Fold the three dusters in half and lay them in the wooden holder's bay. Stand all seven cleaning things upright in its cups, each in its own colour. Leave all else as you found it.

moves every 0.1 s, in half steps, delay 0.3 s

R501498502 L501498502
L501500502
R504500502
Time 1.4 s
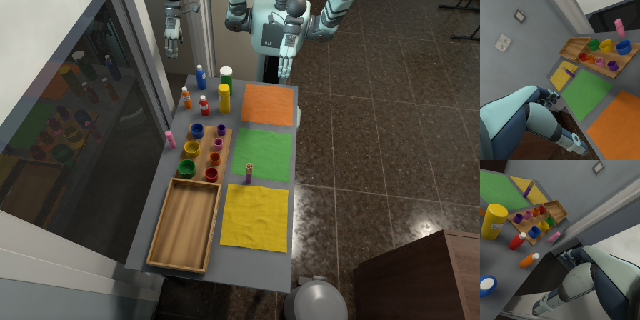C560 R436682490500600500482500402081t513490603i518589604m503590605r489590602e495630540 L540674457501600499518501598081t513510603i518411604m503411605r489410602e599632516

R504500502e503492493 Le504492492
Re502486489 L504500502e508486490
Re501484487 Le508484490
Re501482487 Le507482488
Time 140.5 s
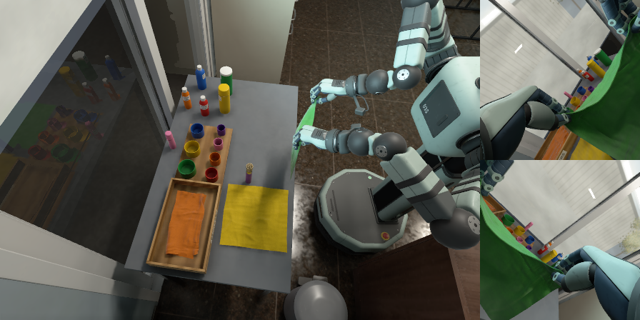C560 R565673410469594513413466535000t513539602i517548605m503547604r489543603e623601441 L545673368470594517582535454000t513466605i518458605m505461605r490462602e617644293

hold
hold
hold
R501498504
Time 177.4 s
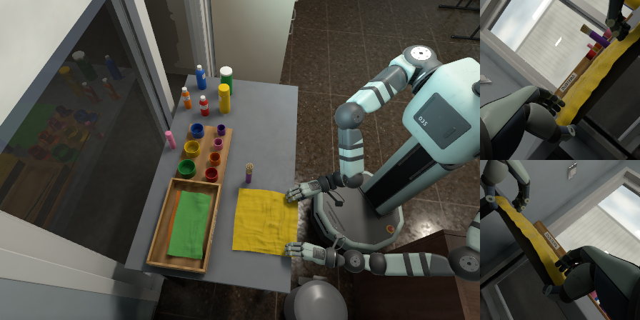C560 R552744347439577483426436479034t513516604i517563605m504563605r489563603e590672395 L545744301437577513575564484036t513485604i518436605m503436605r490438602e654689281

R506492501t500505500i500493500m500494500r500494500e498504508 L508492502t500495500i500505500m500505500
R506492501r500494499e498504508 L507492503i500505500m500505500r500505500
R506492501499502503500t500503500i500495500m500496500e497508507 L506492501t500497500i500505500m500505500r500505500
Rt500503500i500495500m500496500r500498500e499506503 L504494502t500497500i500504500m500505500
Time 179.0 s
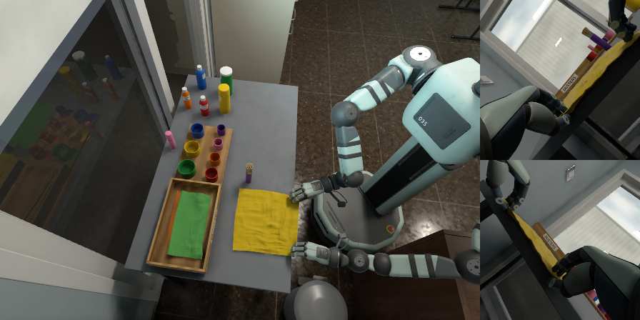C560 R554742346438577483426436480013t513527604i518552605m504553606r490553602e588675399 L547742301437577513575564484001t513467602i517454604m503452604r490455602e656687279

Rm500498499r500499500 Lm500501501
R504496502t500504500i500497500m500496499r500497500 L503496501t500498499i500502499m500502500
R504494502t500504499i500498499m500498499r500494500e497500507 L503494501t500496499i500503499
R507494503t500499500i500499500r500496500e495504511 L503494501501498502500t501490497i500506498m501503499
R507494503t500501500i500498500m500498500e495504511 L504494502t501486495i500508497m501504499
Rt500503501i500497501m500496501r500496500 Li499509496r500501500
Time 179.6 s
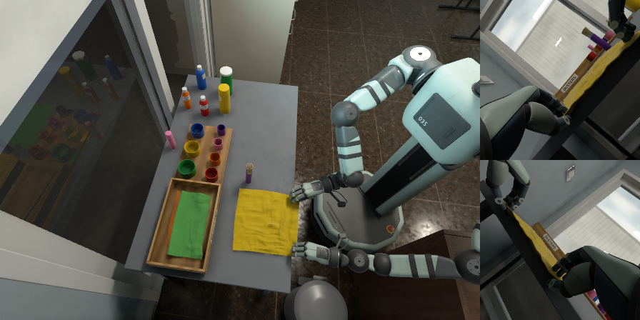C560 R554742346438577483426436480011t513528604i518551605m504550605r490551602e588675399 L547741301437577513575564484001t513468603i517455604m503454604r490457602e656687278

R504496502i500496500r500495500 Lt501486494i499510496m500505498r500502500
Rt500504500i500495500m500495500r500494500 L501496502
Rt500506500i500494500m500494500r500494500
Ri500495500m500494500r500495500 Lt501485494m500505498
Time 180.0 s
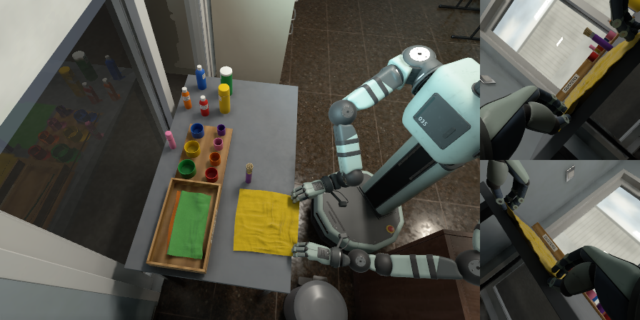C560 R554741346438577483426436480006t513530605i518549606m504548605r489546603e587676401 L548741300437576513575565485000t513466603i517455604m504454605r490458602e656687278

Rt500506500i500493499m500494500
Rt500508499i500494498m500496499
Rt501514495i499491497m500495497 Li499511496m500506498r500501500
Rt502522491i498488495m501493495
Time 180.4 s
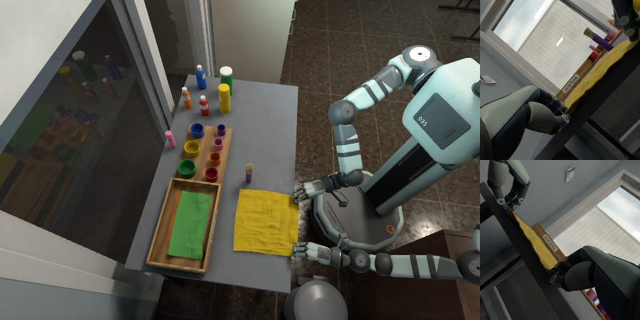C560 R554741345438577483426436480000t513531606i518545606m503543607r489539603e587676401 L548741300437576513575565485000t513466603i518455605m503455605r490459602e656687278

Rt503527489i497485494m501491495
Lt501484493i499511495r500501500
Lt501483493
Rt502528489
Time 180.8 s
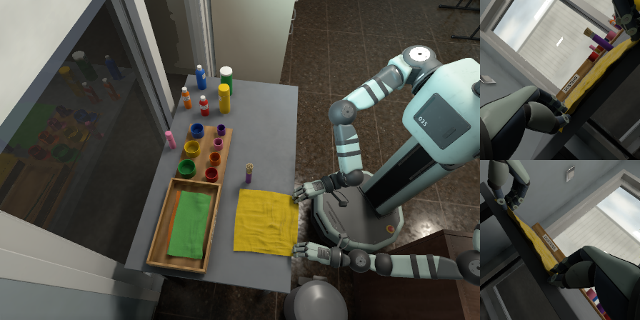C560 R554741346438577483426436480000t512531606i518543606m504542606r489539603e587676401 L548741300437576513575565485000t514467603i518455605m503456605r490460602e656687278

Ri495491496
Li499512496m501505498r500501500
R502496503 L501496502499500498500
R498488504501500497500i498489495 L498490501498500497500i499512495
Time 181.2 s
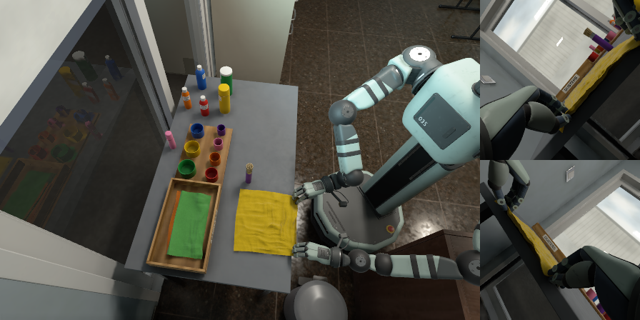C560 R554741345438577483426436480000t511534606i521538604m503542606r489539603e587676401 L548741300437576513575565485000t514466603i518455605m503457605r490461602e656687278

R493478504502502492500e486476512 L494478502497500492500t501482493i499512495
R491466504504502488500 L491468501497502488500i499512495
R489458505504502485500 L487460502497502485500
R486452505503502483500 L485454503498500482500i500513494m501506497
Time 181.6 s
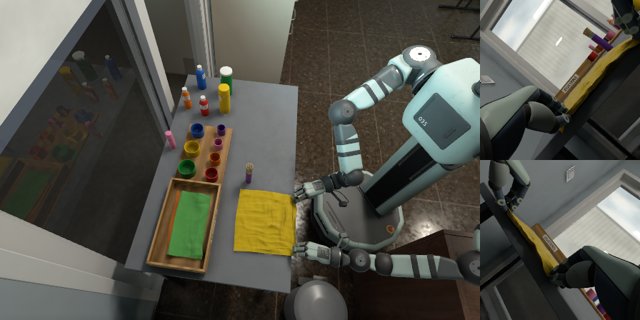C560 R554740345439578483425437480000t510534605i518540605m503542606r489539603e586674402 L547740301438578512576563485000t514467604i517456605m503457605r490462602e656685277

R485450506504502481500 L483450504497500481500e481460496
R485448506504504481500 L483448504494500480500t501482492i498514495e480460499
R486446505504504481500 L485446506494500480500i495512495
R486446505504502481500 L485444506497500481500i497513495
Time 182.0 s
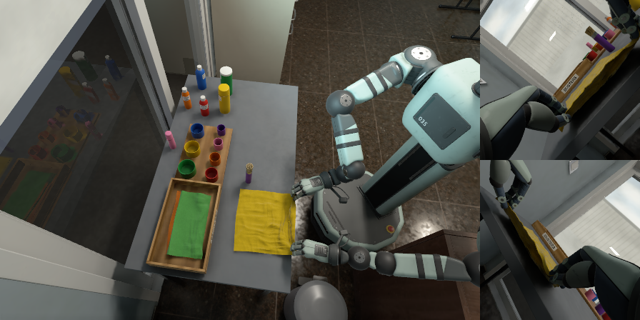C560 R551731346448585486418447479000t510534605i518540605m503542606r489539603e582663406 L545731301448585511583553483000t515466604i520456606m504458605r490462602e653676275

R486444505504502481500e494438516 L483442504497500481500
R486444507505504482500e502434513 L483444504495500479500t501482492
R487444506505504482500e504438509 L485444506495500479500t499481492i495514494m500505498
R485444506504504481500e506438513 L485442506495498482500
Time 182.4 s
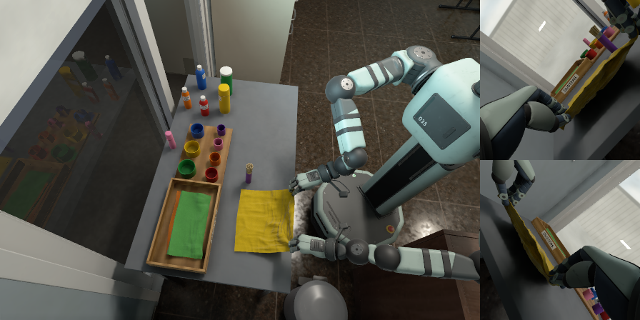C560 R547720346461592490411460479000t510534605i518540605m503542606r489539603e579651410 L541720301461592508590540481000t515466604i520456606m504459604r490462602e648666276

R486444507504504481500e509440513 L486444507495498482500
R488444508504502481500e511444509 L488442508497500481500
R494446509502502484500e514446507 L494442509497500485500m500505498
R498444511500504493500e518448505 L501442512498498494500t499481491
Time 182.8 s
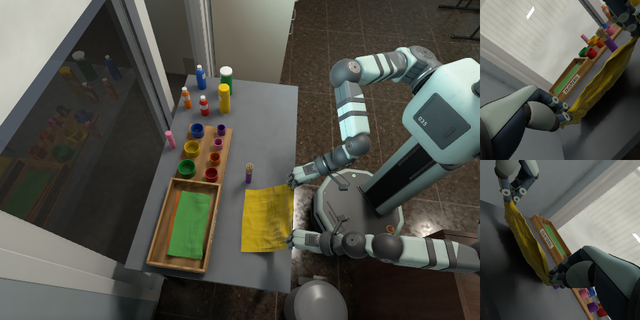C560 R544709347474596494406473480000t510534605i518540605m503542606r489539603e581637412 L538709302474596505595526481000t516465604i523457606m504461604r490462602e640655280

R505444514500504500500e518452502 L508444512
R507444514501504502500e521452503 L512444514499496503500
R510446515501504502500e524452503 L513444515
R508446516499504503500e525452505 L515446514501498502500
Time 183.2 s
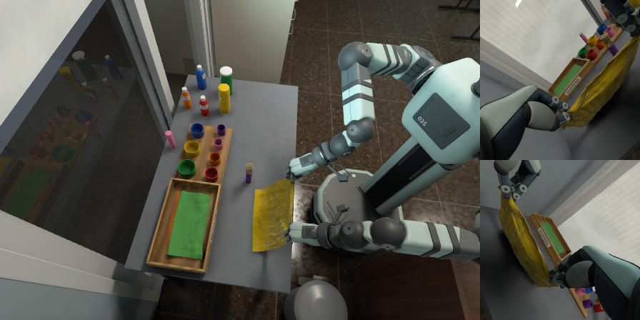C560 R543697349482598496403481482000t510534605i518540605m503542606r489539603e584626414 L537697304482598504597518482000t516465604i523457606m504461604r490462602e637647283

R511448517499504503500e527452508 L517448515501498502500
R515452519499504503500e531454506 L521454517499498503500
R525458519498504504500e532456505 L530460519501498504500
R533464521498502508500e534458504 L538464520501498509500
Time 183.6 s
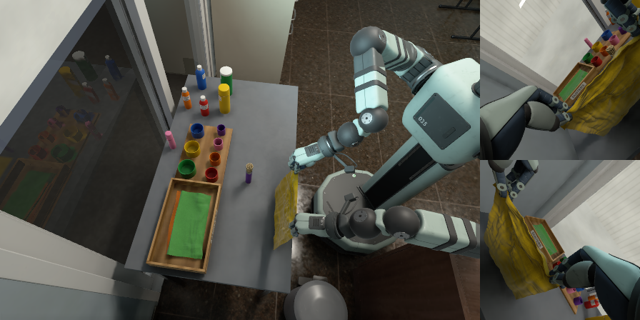C560 R545686352480598497403480485000t510534605i518540605m503542606r489539603e590615416 L540685306481598504597520484000t516465604i523457606m504461604r490462602e639642282

R541468521500502510500e538458499 L547472519502498511500
R546474522500504510500e544460494 L550478520502498511500
R548480521500504510500e547462490 L550480520502500511500
R546482522500502510500e548464489 L548482521501500509500
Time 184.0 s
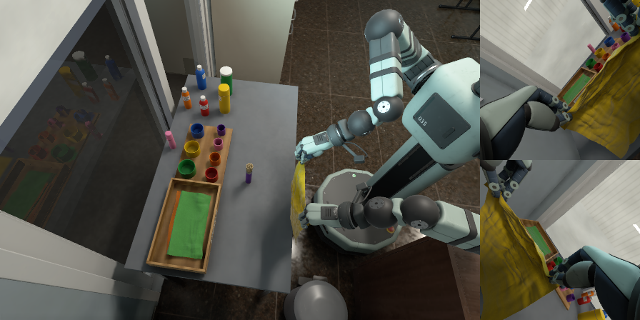C560 R550678356475597496404475487000t510534605i518540605m503542606r489539603e598604417 L546677310476597503596525485000t516465604i523457606m504461604r490462602e646640278

R540484519498502508500e542470491 L541484518501500509500
R528488517500502507500 L529490514
R517494510 L518494509501500502500
R506498505
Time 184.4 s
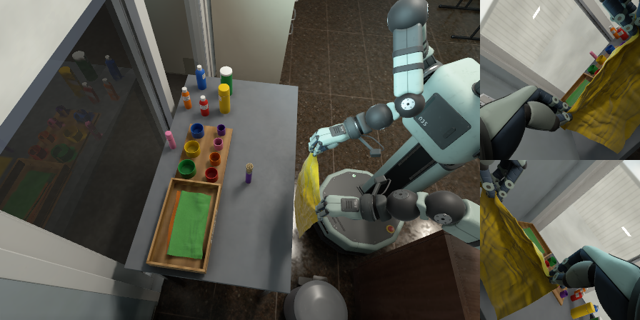C560 R559673360468595496406468489000t510534605i518540605m503542606r489539603e609596415 L556673314468595504594532486000t516465604i523457606m504461604r490462602e654640273

hold
R502498503498500501500
R502498503
hold
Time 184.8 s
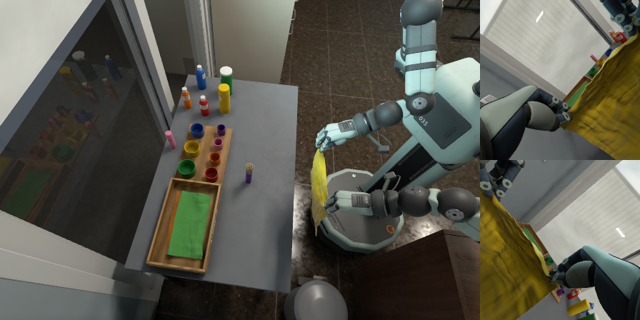C560 R562672361466594496407466490000t510534605i518540605m503542606r489539603e610595415 L559672315467594505593534487000t516465604i523457606m504461604r490462602e655640272

hold
hold
hold
hold
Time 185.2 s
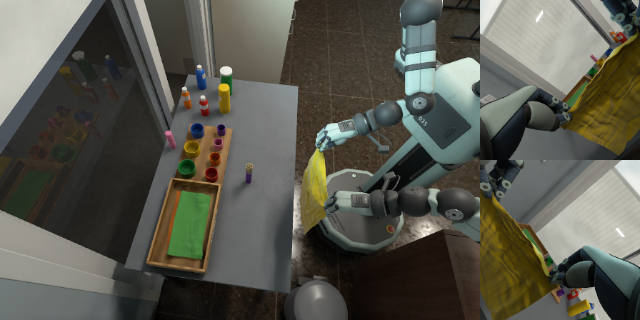C560 R562672361465594496407465490000t510534605i518540605m503542606r489539603e610595415 L559672315467594505593534486000t516465604i523457606m504461604r490462602e655640272

hold
hold
hold
hold
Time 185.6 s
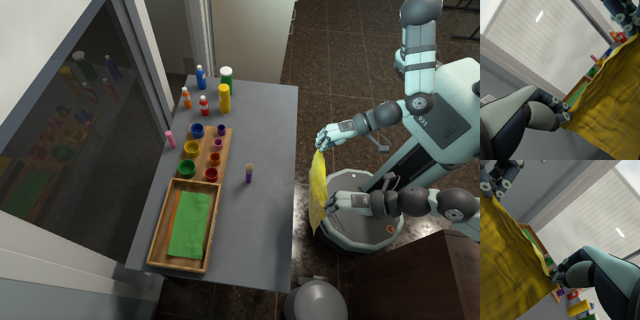C560 R562672361465594496407465490000t510534605i518540605m503542606r489539603e610595415 L559672315467594505593534486000t516465604i523457606m504461604r490462602e655640272

hold
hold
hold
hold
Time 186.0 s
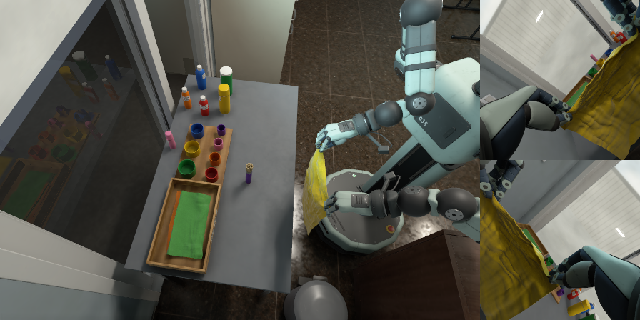C560 R562672361465594496407465490000t510534605i518540605m503542606r489539603e610595415 L559672315467594505593534486000t516465604i523457606m504461604r490462602e655640272

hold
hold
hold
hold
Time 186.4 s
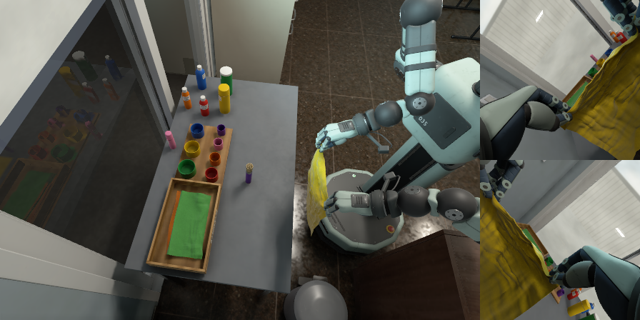C560 R562672361465594496407465490000t510534605i518540605m503542606r489539603e610595415 L559672315467594505593534486000t516465604i523457606m504461604r490462602e655640272

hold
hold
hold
B507496506
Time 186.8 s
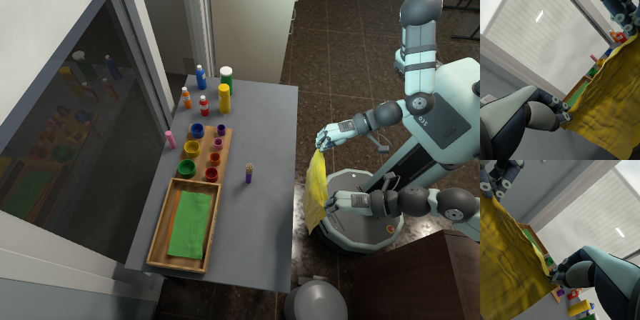C560 R562672361465594496407465490000t510534605i518540605m503542606r489539603e610595415 L559672315467594505593534486000t516465604i523457606m504461604r490462602e655640272

B518490515
B530483525
B537480529
B536480528
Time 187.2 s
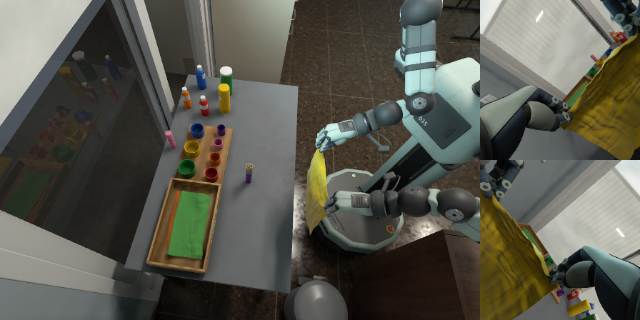C560 R561672360465594495407465489000t510534605i518540605m503542606r489539603e606595414 L559672314466594505593534488000t516465604i523457606m504461604r490462602e654640272

B528485522
B514492512
B507498504
B511499500
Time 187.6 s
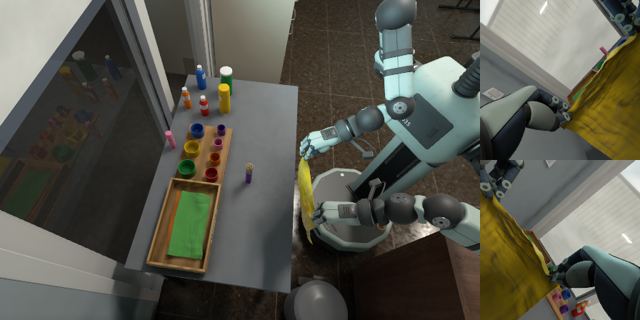C560 R545673352467594493408466482000t510534605i518539605m503542606r489539603e588595410 L546673306467594502594533495000t516465604i523457606m504461604r490462602e647641272

B523497499
B535494499
B543492500
B547492500
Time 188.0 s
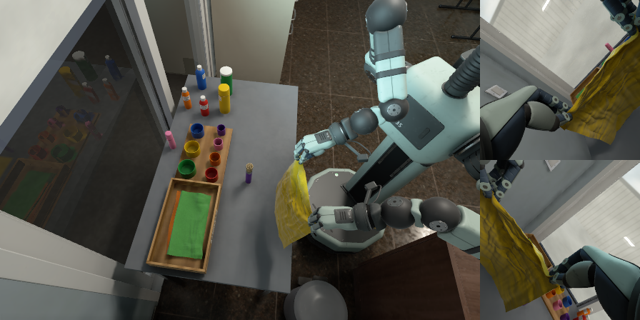C560 R545671350465593492409464480000t510534605i518539605m503542606r489539603e583595407 L546671304465594501594535496000t516465604i523457606m504461604r490462602e642640270

B547492500
B543493500
B536494500
B526495500
